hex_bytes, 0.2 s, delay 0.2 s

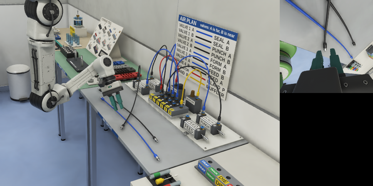R -66 681 1294, 37 85 -38, 91 -42 -3, 20. Base. Camera 1615, 2 42 91, 100 -5 0

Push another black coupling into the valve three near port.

7E97FC83F82A7D47A5C99800800800
